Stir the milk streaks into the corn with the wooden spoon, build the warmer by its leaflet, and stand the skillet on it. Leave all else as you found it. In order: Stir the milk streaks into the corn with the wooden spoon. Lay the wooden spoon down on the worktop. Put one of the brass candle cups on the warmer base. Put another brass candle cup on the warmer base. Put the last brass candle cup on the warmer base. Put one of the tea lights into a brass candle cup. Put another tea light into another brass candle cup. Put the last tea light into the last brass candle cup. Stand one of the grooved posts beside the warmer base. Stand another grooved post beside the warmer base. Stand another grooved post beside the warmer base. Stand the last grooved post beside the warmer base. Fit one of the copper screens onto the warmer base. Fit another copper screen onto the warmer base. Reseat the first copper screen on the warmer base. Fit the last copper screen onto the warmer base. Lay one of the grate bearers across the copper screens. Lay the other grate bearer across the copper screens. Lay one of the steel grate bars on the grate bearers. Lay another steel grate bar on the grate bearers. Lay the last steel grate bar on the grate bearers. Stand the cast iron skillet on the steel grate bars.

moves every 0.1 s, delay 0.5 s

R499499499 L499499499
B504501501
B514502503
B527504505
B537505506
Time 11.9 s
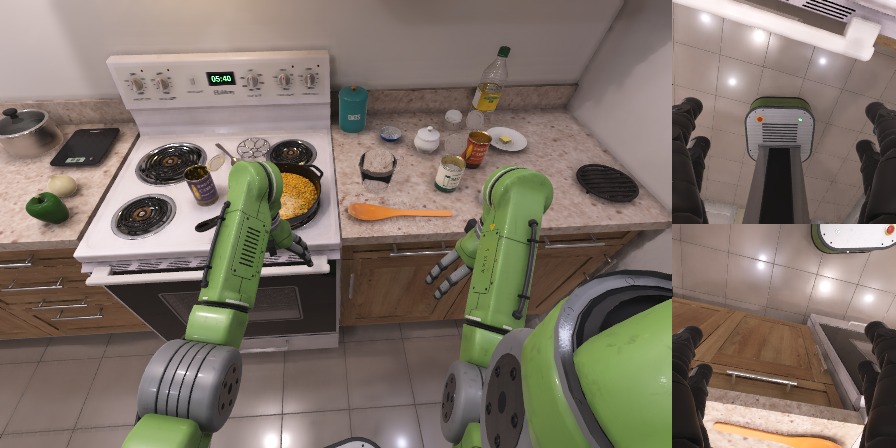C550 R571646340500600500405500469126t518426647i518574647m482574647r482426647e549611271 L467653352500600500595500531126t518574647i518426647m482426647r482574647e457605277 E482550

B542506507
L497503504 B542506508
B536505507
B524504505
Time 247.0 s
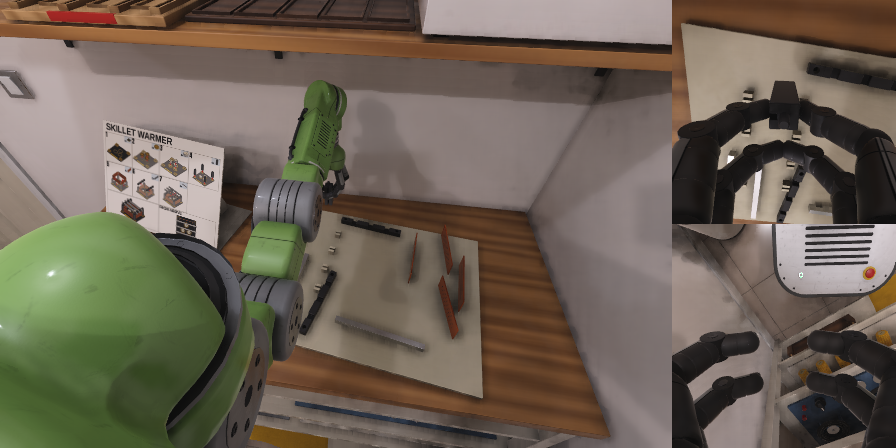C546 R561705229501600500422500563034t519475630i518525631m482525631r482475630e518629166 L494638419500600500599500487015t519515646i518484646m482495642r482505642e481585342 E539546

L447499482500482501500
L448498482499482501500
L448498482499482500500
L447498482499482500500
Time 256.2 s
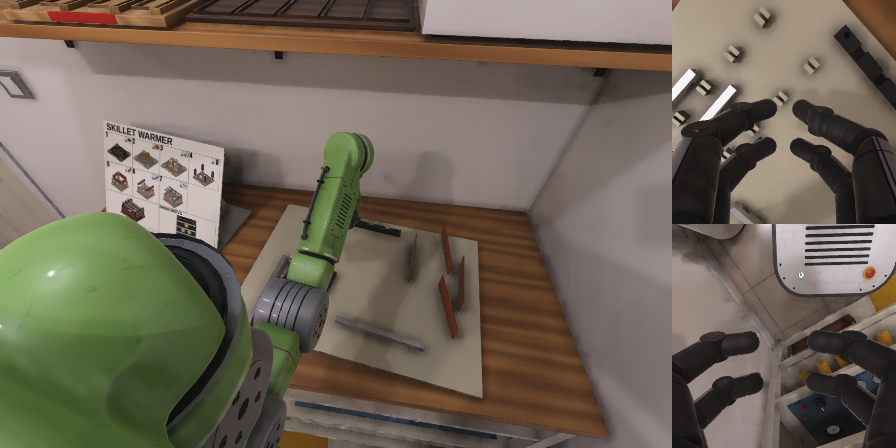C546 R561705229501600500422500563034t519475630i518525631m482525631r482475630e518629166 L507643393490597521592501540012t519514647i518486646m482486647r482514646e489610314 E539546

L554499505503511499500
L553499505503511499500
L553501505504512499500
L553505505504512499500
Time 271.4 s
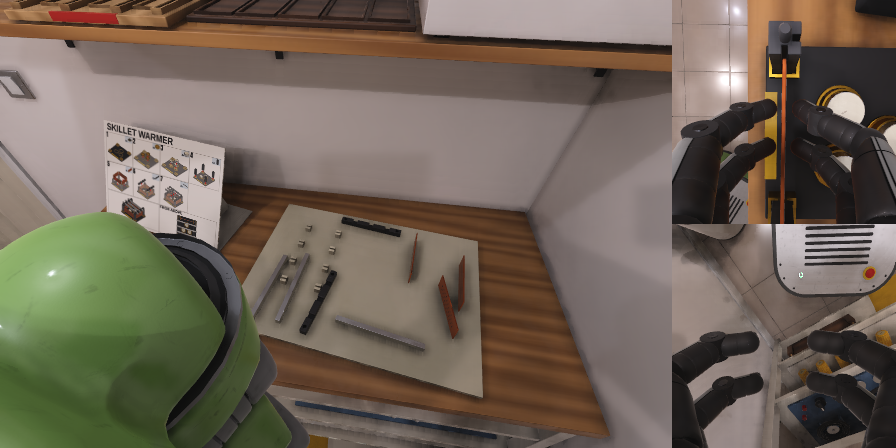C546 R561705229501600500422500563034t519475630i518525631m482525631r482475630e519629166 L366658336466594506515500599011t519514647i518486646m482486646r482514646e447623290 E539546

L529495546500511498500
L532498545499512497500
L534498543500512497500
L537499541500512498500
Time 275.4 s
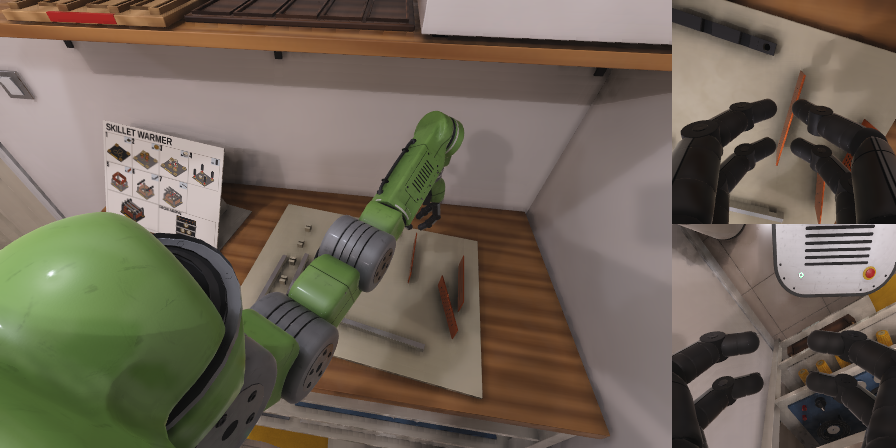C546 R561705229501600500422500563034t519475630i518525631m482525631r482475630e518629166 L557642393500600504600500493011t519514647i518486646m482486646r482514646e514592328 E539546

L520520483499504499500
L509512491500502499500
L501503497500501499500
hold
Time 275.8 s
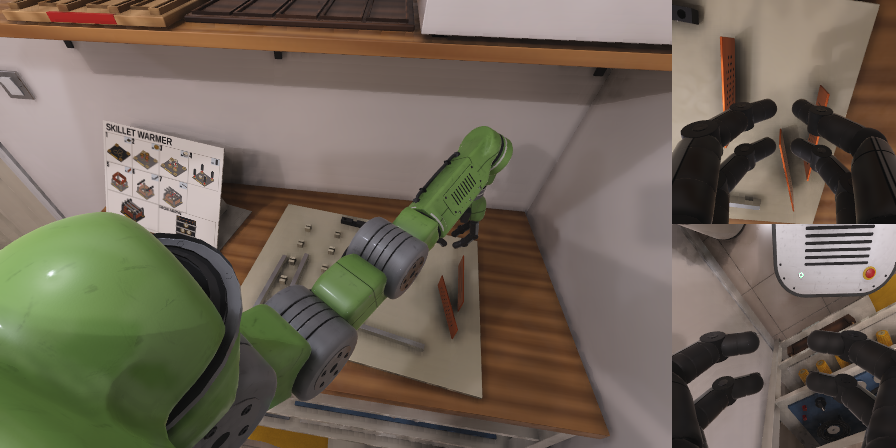C546 R561705229501600500422500563034t519475630i518525631m482525631r482475630e518629166 L576647380500600501598501479011t519514647i518486646m482486646r482514646e523592324 E539546

L498499500
hold
hold
hold
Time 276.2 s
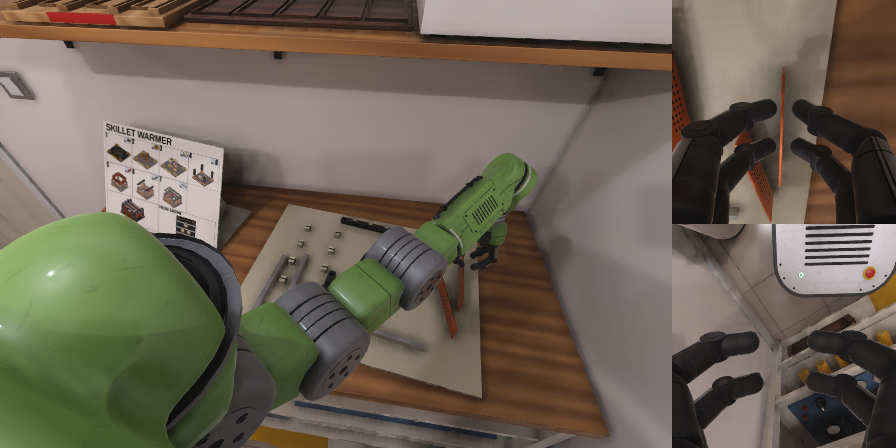C546 R561705229500600500422500563034t519475630i518525631m482525631r482475630e517629166 L584654374500600500596501474012t519514647i518486646m482486646r482514646e526593322 E539546

L498499499
L497499499
hold
hold
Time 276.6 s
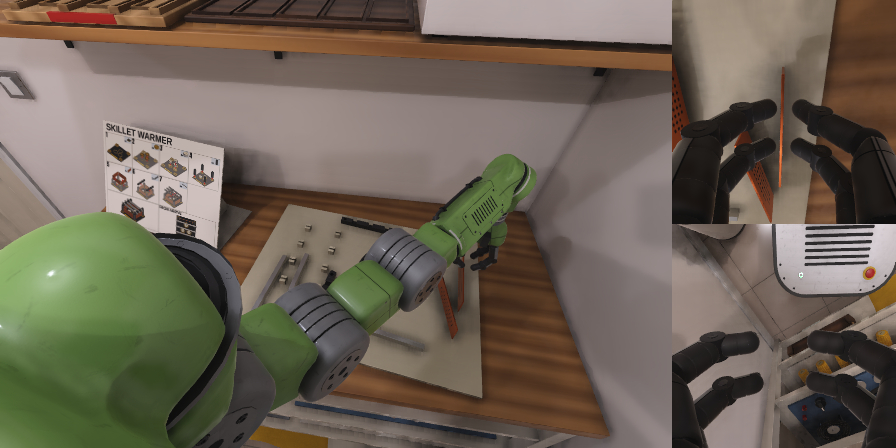C546 R561705229501600500422500563034t519475630i518525631m482525631r482475630e518629166 L584654374500600500596500473012t519514647i518486646m482486646r482514646e526593322 E539546

hold
L497509494
L495519489500501500500
L496523490
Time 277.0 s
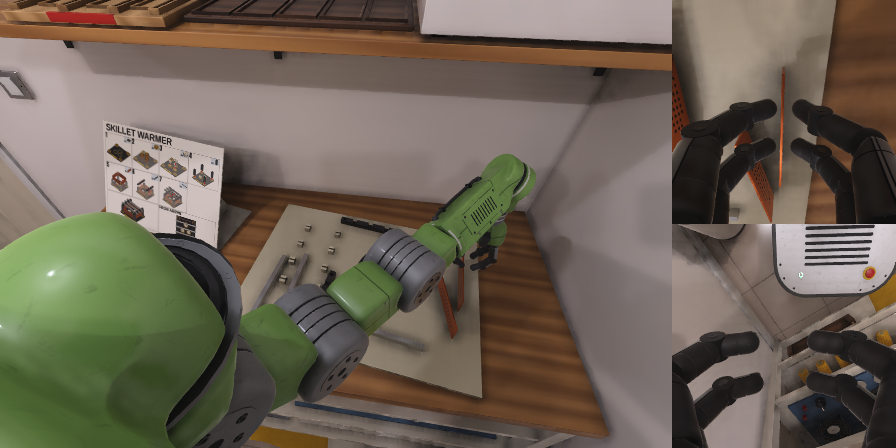C546 R561705229501600500422500563034t519475630i518525631m482525631r482475630e518629166 L583654374500600500596500473012t519514647i518486646m482486646r482514646e526594322 E539546

L498520495500500500500
L499514498
L499506500
L499501500
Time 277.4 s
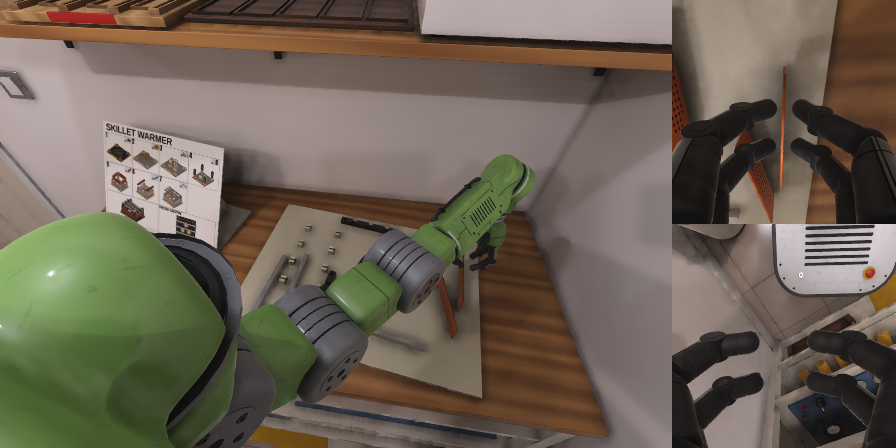C546 R561705229500600500422500563034t519475630i518525631m482525631r482475630e518629166 L583657372500600500596500473012t519514647i518486646m482486646r482514646e525598320 E539546

hold
hold
Lt500497500i500502500m500501501r500498500
Lt500494499i500504500m500504500r500496500
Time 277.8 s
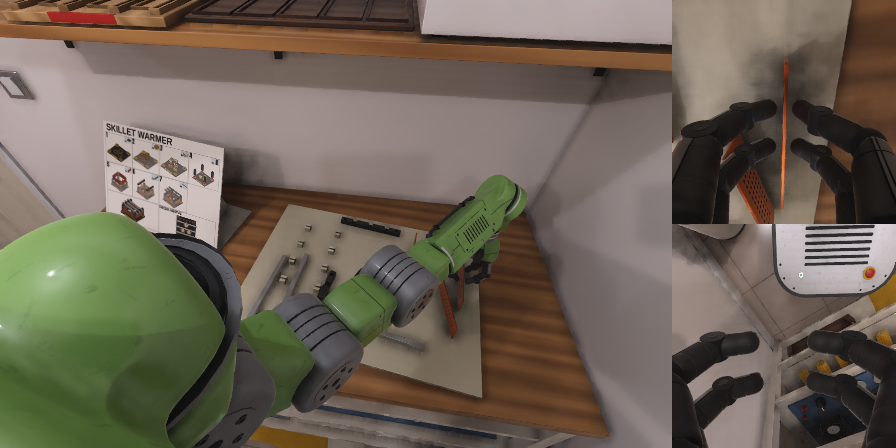C546 R561705229501600500422500563034t519475630i518525631m482525631r482475630e518629166 L582664371500600500596500473012t519514647i518486646m482486646r482514646e525600320 E539546

Lt500494500i500505500m500504500r500495500
Lt500495500i500505500m500505500r500495500
Lt500496500i500505500m500504500r500495500
Lt499500500i500501500m500505500r500495500
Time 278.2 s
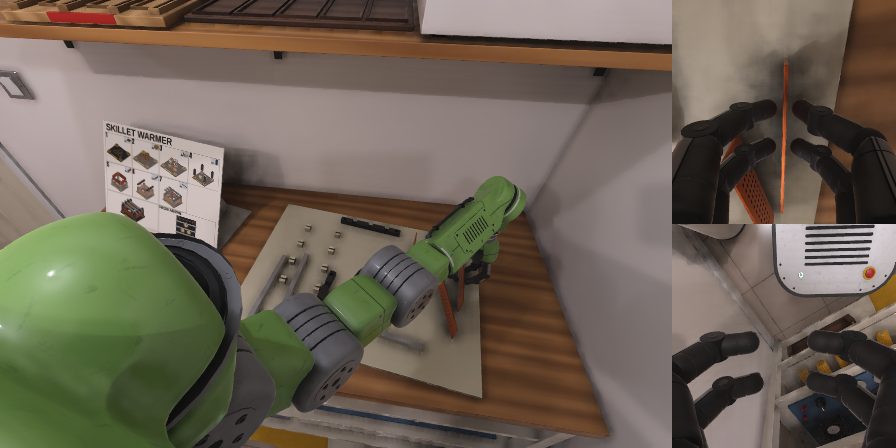C546 R561705229501600500422500563034t519475630i518525631m482525631r482475630e518629166 L582665371500600500596500473011t519514647i518486646m482486646r482514646e524601320 E539546

Lt500499500i500501500m500501500r500498500
Lt500494497i500508496m500506497r500494497
Lt500490495i500514494m500512494r500488494
Lt500487494i500518492m500517492r500484492
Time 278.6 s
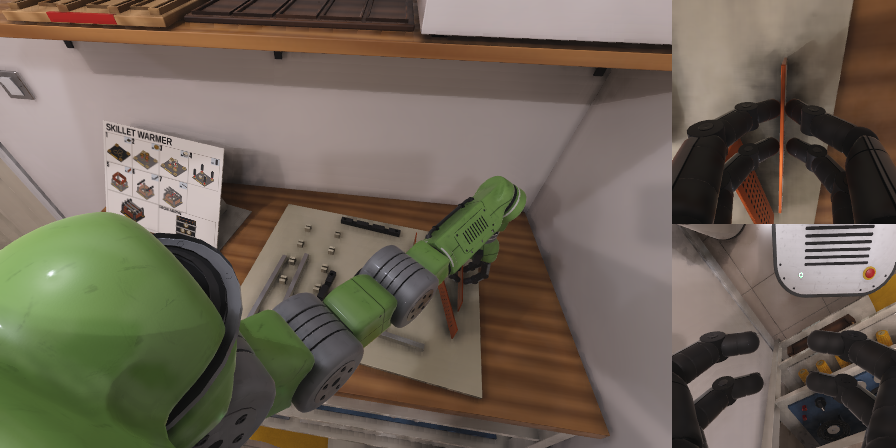C546 R561705229500600500422500563034t519475630i518525631m482525631r482475630e518629166 L582665371500600500596500473001t519507647i518490647m482490647r482509647e524600320 E539546

Lm500516492r500485492
Lt500489495
L499498499i500516492
L499494499
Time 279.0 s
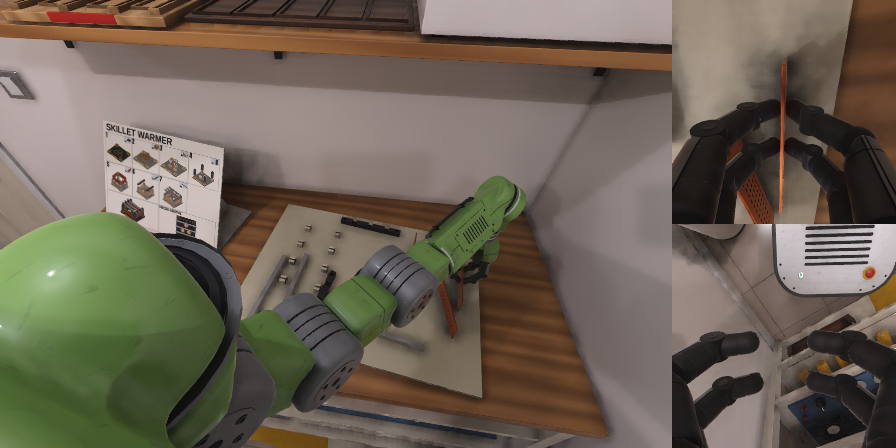C546 R561705229501600500422500563034t519475630i518525631m482525631r482475630e518629166 L582665371500600500596500473000t519507647i518491647m482491647r482507647e524601320 E539546

L499489499
L499484500
L499482500
L499487499
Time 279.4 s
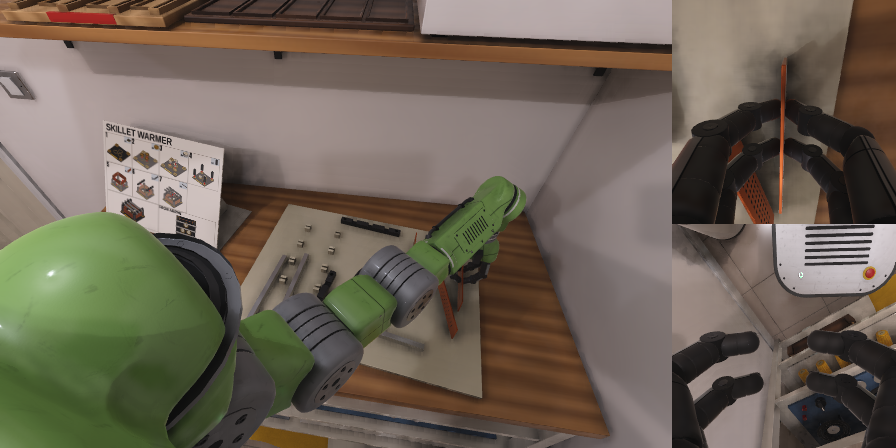C546 R561705229501600500422500563034t519475630i518525631m482525631r482475630e518629166 L582665371500600500596500473000t519506646i518492647m482492646r482506646e524601319 E539546

hold
hold
hold
L492485504500498500500
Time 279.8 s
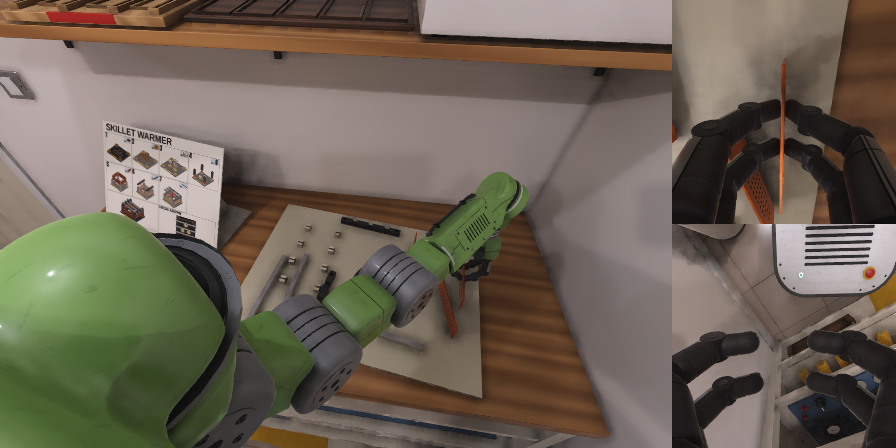C546 R561705229500600500422500563034t519475630i518525631m482525631r482475630e518629166 L582660371500600500596500473000t519506646i518492647m482492646r482506646e524599319 E539546

L484471510500496500500
L474465516500494500500
L465465521500493501500
L460465523499491501500
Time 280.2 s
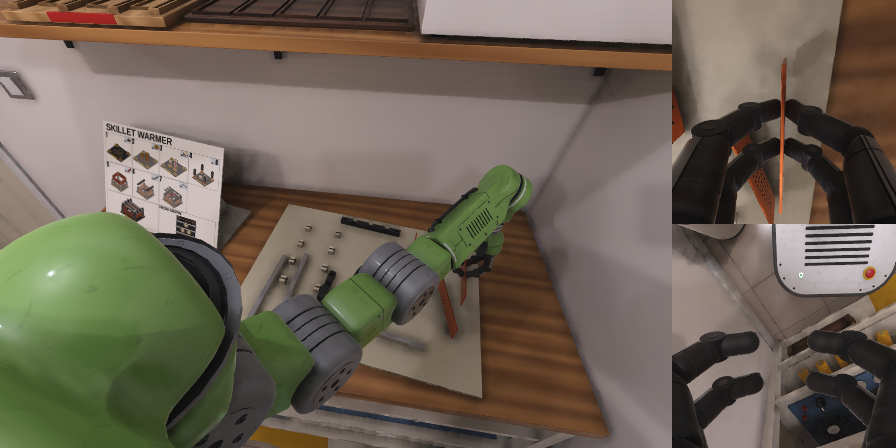C546 R561705229500600500422500563034t519475630i518525631m482525631r482475630e518629166 L582658371500600500596500473000t519506646i518492646m482492646r482506646e524598319 E539546

L458468523499490501500
L455474523500490500500
L452481522500490501500
L450488521500489501500
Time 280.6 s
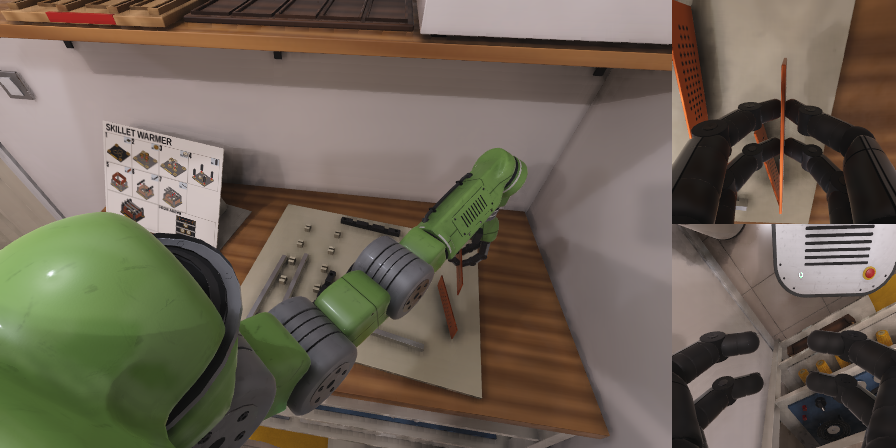C546 R561705229500600500422500563034t519475630i518525631m482525631r482475630e517629166 L574647376500600500598500479000t519506646i518492646m482492646r482506646e519595322 E539546

L448494520499488501500
L446498518499488501500
L446498516500488501500
L446498514500488501500
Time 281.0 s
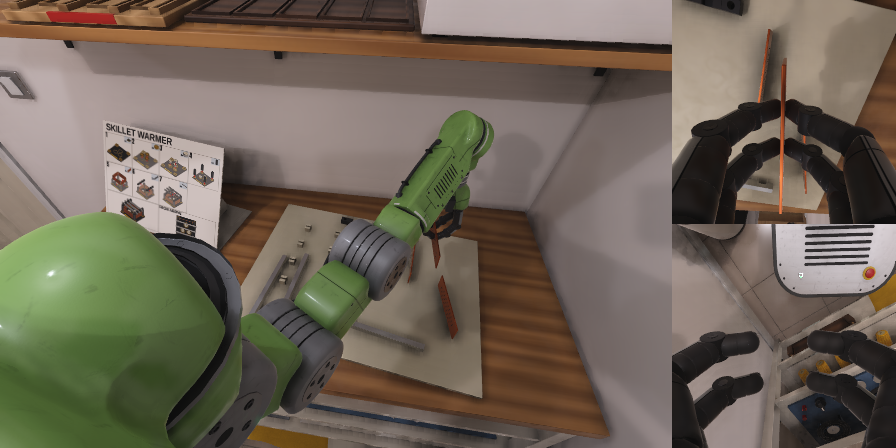C546 R561705229500600500422500563034t519475630i518525631m482525631r482475630e518629166 L556635386500600500600500494000t519506646i518492646m482492646r482506646e510590326 E539546

L446498512500488501500
L446499510500488501500
L446499509500487501500
L446498508500487500500
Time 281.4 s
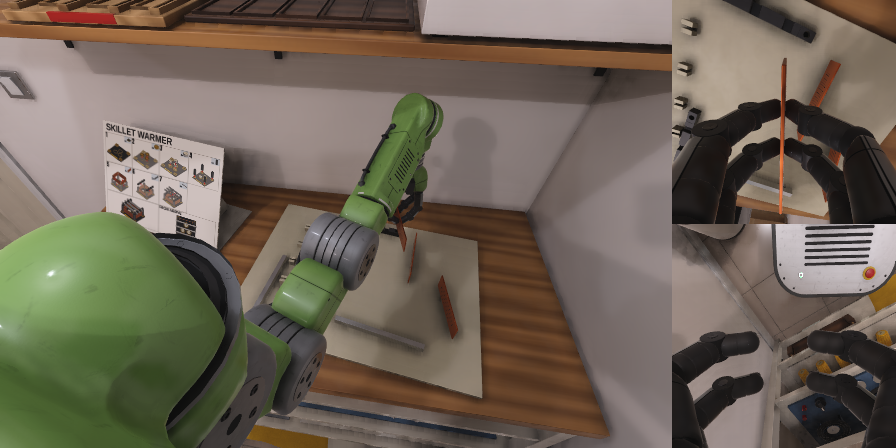C546 R561705229500600500422500563034t519475630i518525631m482525631r482475630e518629166 L534633395500600500599500511000t519506646i518492646m482492646r482506646e499591329 E539546

L445498506500488500500
L444498504500488501500
L444499503500487501500
Re499500500 L446499501500487501500e477495500
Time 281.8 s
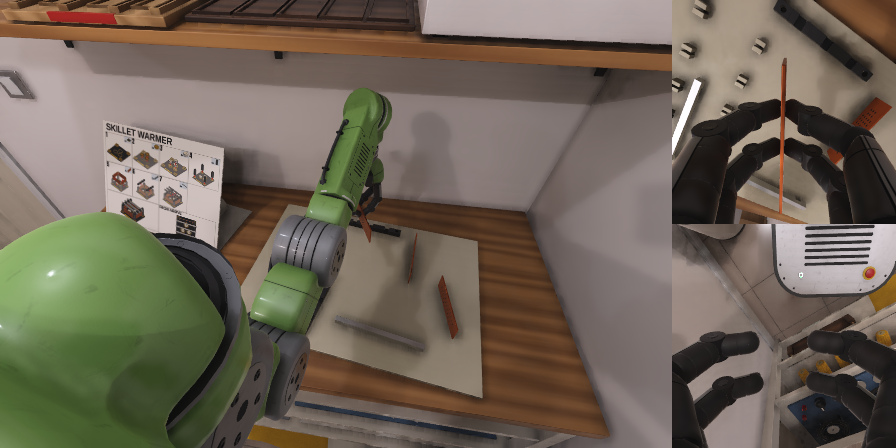C546 R561705229501600500422500563034t519475630i518525631m482525631r482475630e518629166 L511633400499600500596501529000t519506646i518492646m482492646r482506646e488592329 E539546

L446498500500488501500e477493500
L445498498500488501500e476496501
L445498497500487501500e476498501
L445498495500487500500e476498501
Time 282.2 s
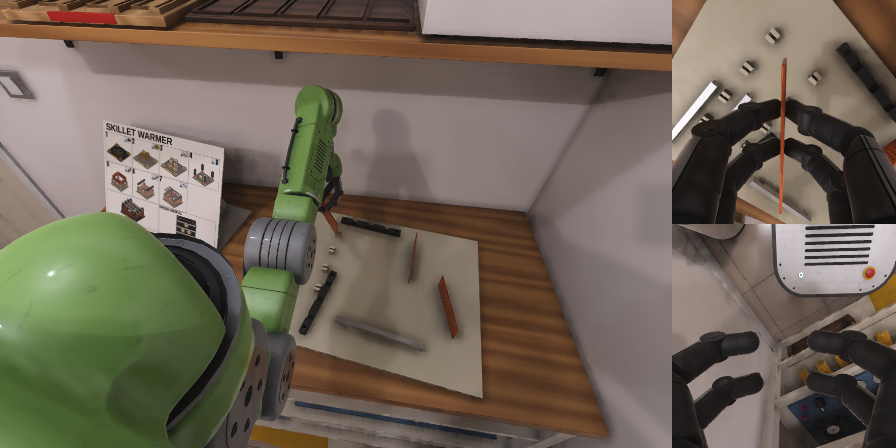C546 R561705229501600500422500563034t519475630i518525631m482525631r482475630e518629166 L486633403499600500588501547000t519506646i518492646m482492646r482506646e477592330 E539546

L446498494500488500500e476498500
L446498492500488501500e476498500
L446498490500487501500e476497499
L446498489500487501500
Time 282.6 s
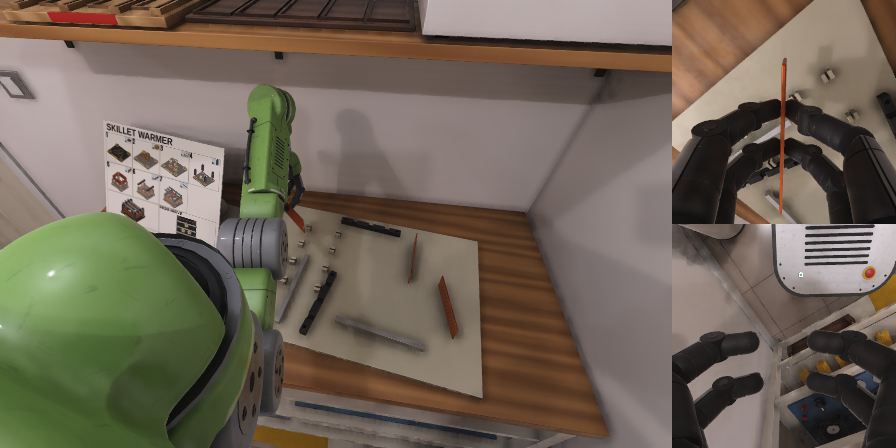C546 R561705229501600500422500563034t519475630i518525631m482525631r482475630e518629166 L463633403499600499578501563000t519506646i518492646m482492646r482506646e467591330 E539546

L446498488500488501500
L447499486500488501500
L447498484500488500500
L448498482500488500500
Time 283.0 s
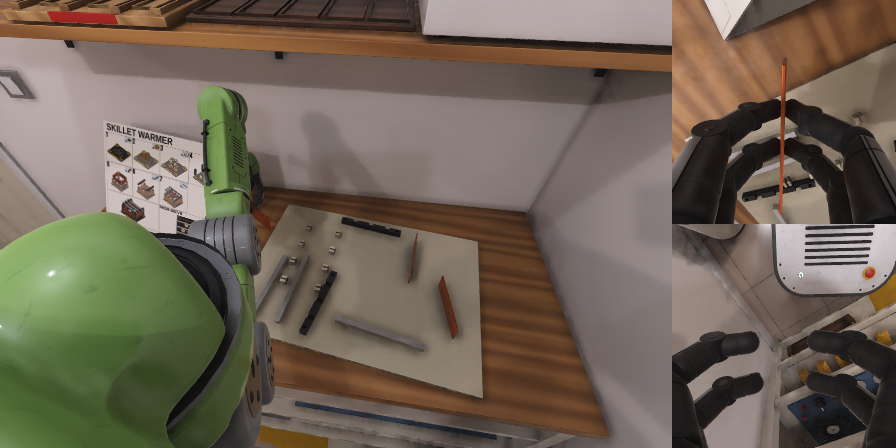C546 R561705229501600500422500563034t519475630i518525631m482525631r482475630e518629166 L439633401499600499565502576000t519506646i518492646m482492646r482506646e456590329 E539546

L449498481500488501500
L449498479500488501500
L450498477500488501500
L451498475500488501500i499517491m499515493r499486493
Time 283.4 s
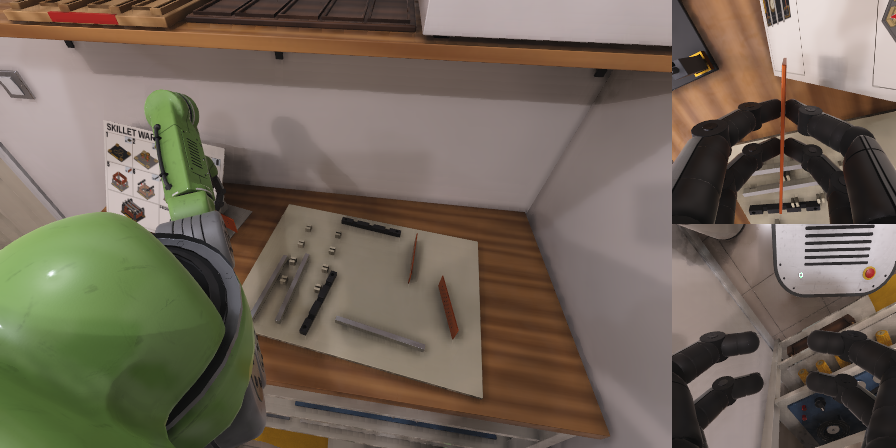C546 R561705229501600500422500563034t519475630i518525631m482525631r482475630e518629166 L415633396499600498549502587000t519506646i518492646m482492646r482506646e445589328 E539546

L453498474500489501500
L461500476500491501500
L471505480500493500500
L483516488500496500500
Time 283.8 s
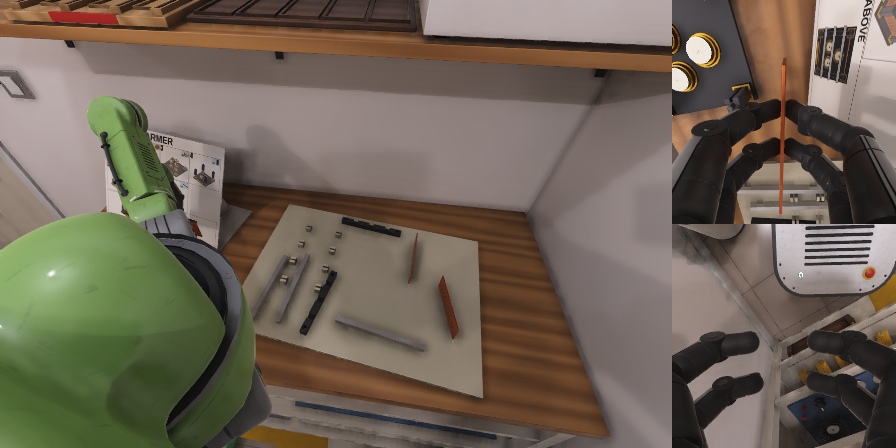C546 R562705229501600500422500563034t519475630i518525631m482525631r482475630e518629166 L393633388500600498532502595000t519506646i518492646m482492646r482506646e434587326 E539546

L494526495500498501500
L500526499
L502521500
L502511500
